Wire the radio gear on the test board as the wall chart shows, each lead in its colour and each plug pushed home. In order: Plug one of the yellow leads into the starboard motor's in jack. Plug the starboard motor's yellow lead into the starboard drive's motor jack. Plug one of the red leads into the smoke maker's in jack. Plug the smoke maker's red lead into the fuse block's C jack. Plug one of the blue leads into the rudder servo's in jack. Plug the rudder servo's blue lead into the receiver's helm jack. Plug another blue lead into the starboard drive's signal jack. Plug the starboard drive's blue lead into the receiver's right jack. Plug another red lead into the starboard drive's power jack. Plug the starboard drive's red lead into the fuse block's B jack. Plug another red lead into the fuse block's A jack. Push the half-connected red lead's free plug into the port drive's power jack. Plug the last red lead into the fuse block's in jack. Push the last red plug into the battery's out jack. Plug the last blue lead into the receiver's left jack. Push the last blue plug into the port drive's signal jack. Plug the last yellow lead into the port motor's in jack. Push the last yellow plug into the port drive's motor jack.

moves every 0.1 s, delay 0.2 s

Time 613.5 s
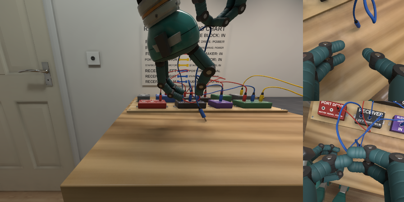C512 R536472322485591540596504527000t500490629i512499630m488498629e614436278 L522509315545582534581479445026t500522646i512479646m488479647e423448304 E500513

hold
hold
hold
R500499500 L503504503499508498500
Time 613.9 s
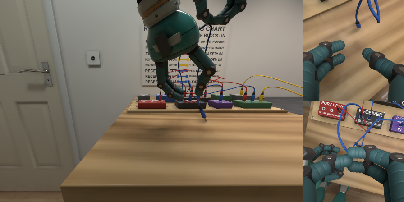C512 R536471322485591540596504527000t500490629i512499630m488498629e614435278 L522509315545582534581479445026t500522646i512479646m488479647e423448304 E500513

R500498500 L505508506497515496500
L505510507497517496500
R499499500 L506509507497518496500
R500499500 L506509507497518496500
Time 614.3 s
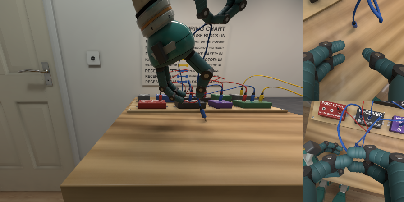C512 R536471322485591540596504527000t500490629i512499630m488498629e614435278 L523511316551582527573475437026t500522646i512479646m488479647e420451304 E500513

L506509507497518496500
L506509508497518496500
L508508509497516496500
L510507509498510497500
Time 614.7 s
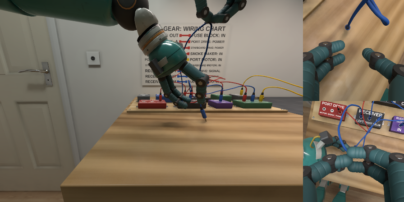C512 R535469317485591540596504527000t500490629i512499630m488498629e613434273 L526514314561579506549467419026t500522646i512479646m488479647e417458300 E500513

L512506509500504499500
L514506510
L513505510
L508503506
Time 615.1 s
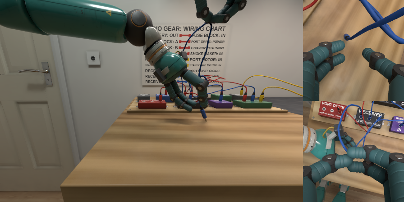C512 R536470322485591540596504527000t500490629i512499630m488498629e614435278 L531519323564577496538464415026t500522646i512479646m488479647e421466306 E500513

hold
hold
hold
L501505501506499499500
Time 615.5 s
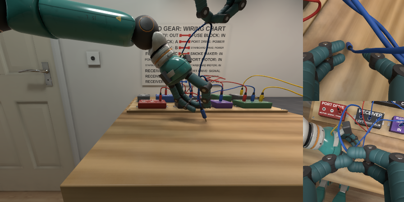C512 R536470322485591540596504527000t500490629i512499630m488498629e614435278 L534520325564577496538464415026t500522646i512479646m488479647e425468307 E500513

L502509500512499497500
L502509499509500497500
L502508499504500499500
L503508500
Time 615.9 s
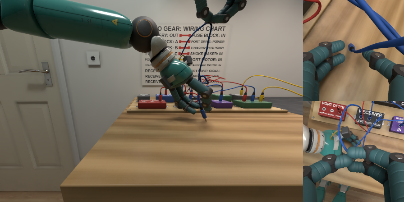C512 R536470322485591540596504527000t500490629i512499630m488498629e614435278 L534522325565576504538471412026t500522646i512479646m488479647e424467307 E500513

L503506500e504500501
L502503500e503498501
hold
L500500500
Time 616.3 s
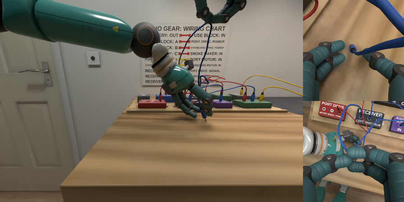C512 R536470322485591540596504527000t500490629i512499630m488498629e614435278 L536525325566575506538474411026t500522646i512479646m488479647e425468307 E500513

hold
Lt500494500i500505500m500505500
hold
Lt500494500m500505500
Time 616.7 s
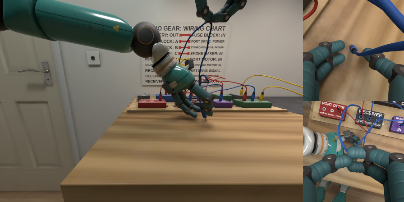C512 R536470322485591540596504527000t500490629i512499630m488498629e614435278 L536525325566575506538474411026t500522646i512479646m488479647e425468308 E500513

Lt500494500i500505500m500505500
Lt500494500i500505500m500505500
Lt500494500i500505500m500505500
Lt500494500i500505500m500505500
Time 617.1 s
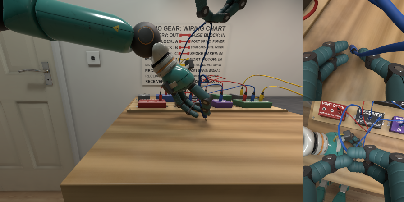C512 R536470322485591540596504527000t500490629i512499630m488498629e614435278 L536525325566575506538474411014t500516646i512484647m488485647e425468308 E500513

Lt500494500i500505500m500505500
Lt500499500i500500499m500505500
Lt500500499i500500499m500505500
Lt500495497i500505498m500502499
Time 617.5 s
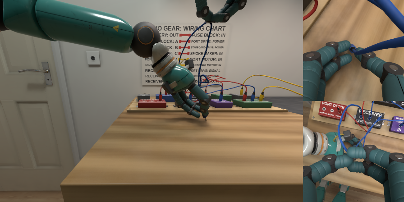C512 R536470322485591540596504527000t500490629i512499630m488498629e614435278 L536525325566575506538474411003t500509647i512488648m488491647e425468308 E500513

Lt500490496i500508498m500503498
Lt500487495i500511497m500505497
Li500512496m500505497
Li500513495
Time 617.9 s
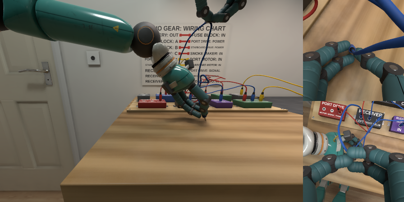C512 R536470322485591540596504527000t500490629i512499630m488498629e614435278 L536525325566575506538474411000t500507645i512487647m488495646e425468308 E500513

Lt500491496
Li500514495
hold
hold
R513498500500498499500 L492487500500499500500
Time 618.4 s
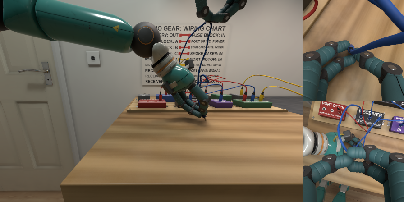C512 R536470322485591540596504527000t500490629i512499630m488498629e614435278 L536525325566575506538474411000t500506645i512486648m488497644e425468308 E500513

R525497499499497498500 L484474500500498501500
R525497498498496498500 L480470500500495504500
R520497499498496497500 L479472501499492506500
R516499502498496497500 L480471504499491507500
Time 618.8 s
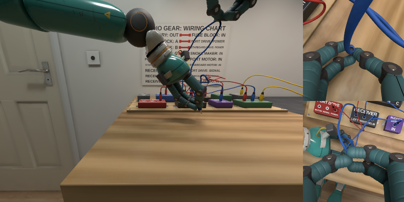C513 R542469322486591539596503529000t500490629i512499630m488498629e617436275 L532519325566575507539474412000t500506645i512487648m488497644e422464306 E500513

R514501503498496498500 L483470507499491507500
R513501504498496498500 L488467510499490507500e502470494
R511500505499496497500 L491466512499490507500
R504501506499496497500 L489470513499491507500
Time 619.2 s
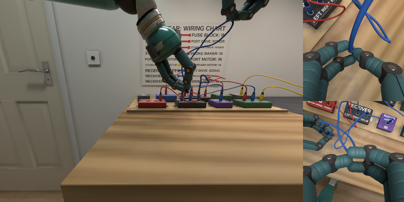C512 R550469322486593535593500536000t500490629i512499630m488498629e621438271 L523504327555582515555478419000t500506645i512487648m488497644e418453304 E500513

R496503508498496498500 L486476515499491507500
R487507512498495498500e488497514 L481484518499490507500
R479510515499495497500 L476492520500490507500
R474509517499496497500 L473497521500490507500
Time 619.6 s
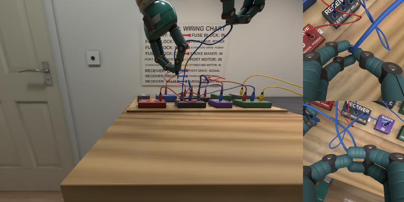C512 R550470325487594532591498542000t500490629i512499630m488498629e620438272 L517492334544587521568483428000t500506645i512487648m488497644e420442301 E500513

R472509518499496498500 L471502522499490507500t500492496i500514494
R475512518499496498500 L475508519499491507500
R478517515499496498500 L480515515500491507500
R483523512499496498500 L485524511500490507500
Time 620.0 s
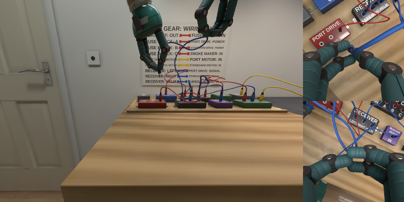C512 R539474333489595529588495548000t500490629i512499630m488498629e611438282 L505492343531592525579490440000t500506645i512487648m488497644e418440300 E500513

R487529509498496498500 L489531508499491507500
R489534507498495498500 L491535507499494505500e506508505
R490533505499496498500 L491533506500497502500
R494521502500498499500 L495520503
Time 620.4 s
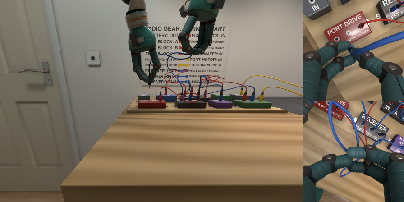C512 R533484338491596526585494553000t500490629i512499630m488498629e604441290 L499502347519594528586497450000t500507645i512487647m488497644e420442301 E500513

R498506501500499500500 L498507501
hold
hold
L505501505
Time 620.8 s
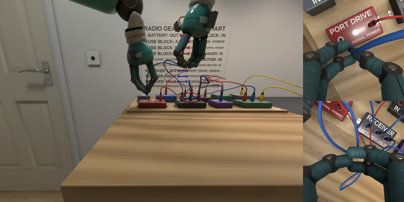C513 R530493339491597524582493556000t500490629i512499630m488498629e602445293 L496511349517595528588499452000t500507645i512487647m488497644e419445302 E500513

L510503510500499499500
L511504511
L509504509501500499500
L506504506
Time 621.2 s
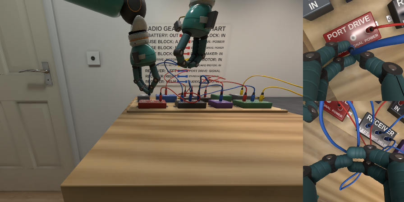C512 R530493339491597524582493556000t500490629i512499630m488498629e602445293 L498512351517594528588498453000t500507645i512487647m488497644e422446303 E500513

L503505503
L501505501
L500505501
L500505500
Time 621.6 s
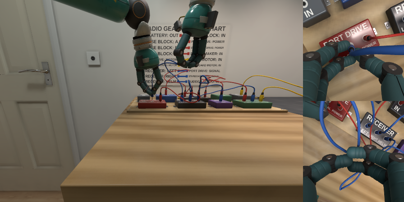C512 R530493339491597524582493556000t500490629i512499630m488498629e602445293 L501514354518594529588498452000t500507645i512487647m488497644e425448304 E500513

L500504500t500492497i500515494
L500504500
L500505500
hold
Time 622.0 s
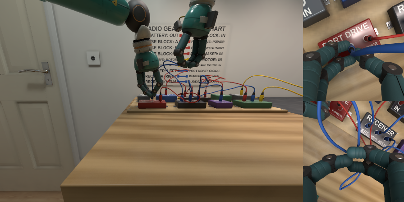C512 R530493339491597524582493556000t500490629i512499630m488498629e602445293 L501516354518594529588498452000t500507645i512487647m488497644e425449304 E500513

hold
hold
Lt500485493i500519491m500507497
R500500500 L500501500t500478487i500525487m500513493
Lt500477487
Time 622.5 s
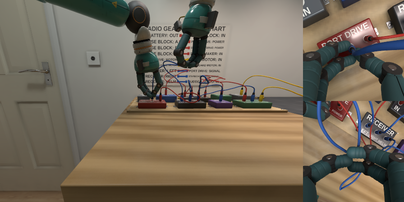C512 R530493339491597524582493556000t500490629i512499630m488498629e602445293 L501516354518594529588498452000t500507646i512488647m488497644e425449305 E500513

Li500526487
L500502500
L500504500
L500506500
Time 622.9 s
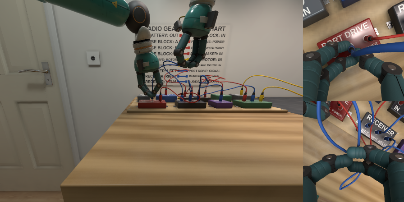C512 R530493339491597524582493556000t500490629i512499630m488498629e602445293 L501516354518594529588498452000t500506645i512488647m488501643e425449305 E500513

L499509500499500500500
L500510500
L499511500
L499511500
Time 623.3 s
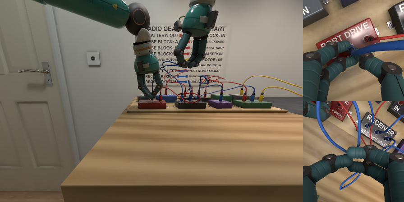C512 R530493339491597524582493556000t500490629i512499630m488498629e602445293 L501517354518594529588498452000t500506645i512488647m488501643e425450305 E500513

hold
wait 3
L498510500
L497510501
hold
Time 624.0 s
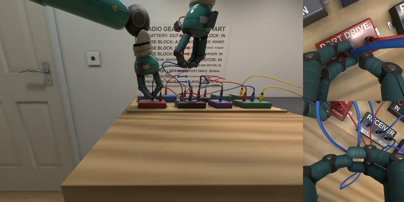C512 R530493339491597524582493556000t500490629i512499630m488498629e602445293 L501518354519594530588498452000t500505645i512488647m488501643e425450305 E500513

hold
Lt500479489i500527486
hold
L499506500
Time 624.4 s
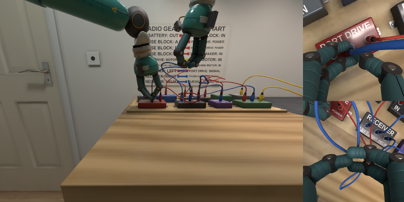C512 R530493339491597524582493556000t500490629i512499630m488498629e602445293 L501519354519594529588497452000t500505645i512488647m488501643e424451305 E500513

L500506499
hold
L500506499
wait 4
L500507499
L500508499
hold
L499508499
hold
hold
L500506499
L500503499
L500501499
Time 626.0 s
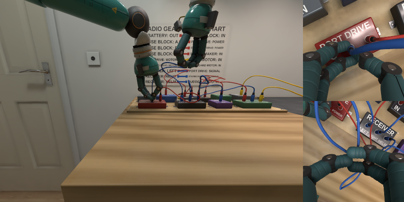C512 R530493339491597524582493556000t500490629i512499630m488498629e602445293 L501519354519594529588497452000t500505645i512487647m488501643e425451305 E500513

L500499499
L500499499t500480489i500528485
hold
hold
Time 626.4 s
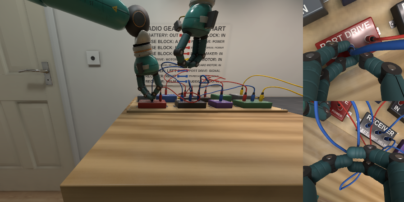C512 R530493339491597524582493556000t500490629i512499630m488498629e602445293 L501519354518594528588498453000t500506645i512487647m488501643e425451305 E500513

Lt500489495i500515494m500505498
Lt500499500i500501500m500500501
Lt500501500i500499500m500498500
Lt500503499i500498499m500498499
Lt500504499i500497499m500497499
Lt500510500i500494499m500491501
Lt500511500i500491499m500486503
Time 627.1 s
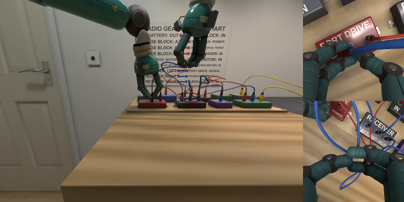C512 R530493339491597524582493556000t500490629i512499630m488498629e602445293 L501518354518594528588497452000t500507646i512484648m488499643e425450305 E500513

Li500495499m500487503
Lt500505500i500499500m500490502
Li500503500
R501501500501498500500 Lm500497501
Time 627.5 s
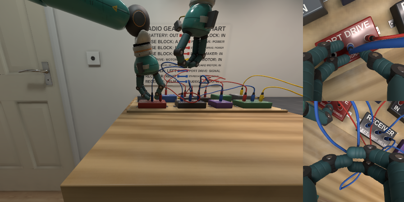C512 R530493339491597524582493556000t500490629i512499630m488498629e602445293 L501518354518594528588497452020t500519645i512477646m488486645e425450305 E500513

R502501499502495499500e502496497 Li500503500m500498501
R503501498503491498500
R504501497505487497500 L499499499
R506503496506485496500 L498497496
